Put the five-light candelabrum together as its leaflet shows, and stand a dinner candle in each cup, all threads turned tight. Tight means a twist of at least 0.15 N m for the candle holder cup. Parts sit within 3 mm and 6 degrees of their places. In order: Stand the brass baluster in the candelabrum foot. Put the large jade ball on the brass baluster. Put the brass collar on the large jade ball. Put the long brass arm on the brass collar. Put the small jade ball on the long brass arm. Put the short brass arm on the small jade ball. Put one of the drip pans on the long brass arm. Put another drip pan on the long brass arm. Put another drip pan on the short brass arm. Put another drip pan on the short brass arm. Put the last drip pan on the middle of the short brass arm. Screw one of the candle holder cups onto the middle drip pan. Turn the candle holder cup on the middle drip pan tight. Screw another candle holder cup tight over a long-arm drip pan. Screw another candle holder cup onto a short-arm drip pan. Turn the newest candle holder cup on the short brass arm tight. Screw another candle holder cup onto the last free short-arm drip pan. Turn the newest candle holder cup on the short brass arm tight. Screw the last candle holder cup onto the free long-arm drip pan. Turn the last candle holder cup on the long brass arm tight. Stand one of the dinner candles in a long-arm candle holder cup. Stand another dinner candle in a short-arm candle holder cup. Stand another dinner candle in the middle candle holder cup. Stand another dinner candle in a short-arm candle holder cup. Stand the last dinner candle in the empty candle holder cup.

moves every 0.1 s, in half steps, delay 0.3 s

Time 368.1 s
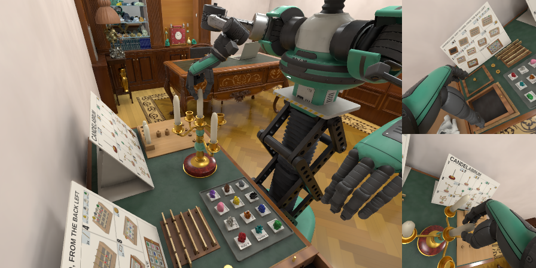C532 R499563414500600502400500504014t515531624i524559626m507560626r490543556l478542551e514510497 L564565310500600500592500539096t515512623i521394624m504394625r487393622l472396602e669532333

R499470501t500498500i500502500m500502500
R496454507t500498500i500502500m500503500
R480464531t500495500i500507500m500507500r500499502l500499501
R462488559t500492500i500511500m500510500r500497503
R446514580500498500500t500495500i499509500r500498506l500499504e508512584
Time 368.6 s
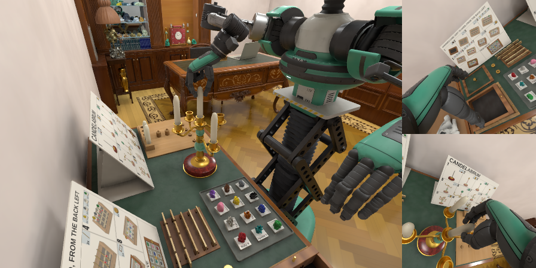C532 R499558414500600502400500504019t515528624i524562626m507563626r490543556l478542551e515508498 L564565310500600500592500539096t515512623i521394624m504394625r487393622l472396602e669532333

R441532585r500499504l501497505e513518588
R435542582r500500503l501499506e516524582
R434546575499500499500r500500502e517526572
R428552567r500500502l500501503e517526558
R425556558500498500500r500500502l500500502
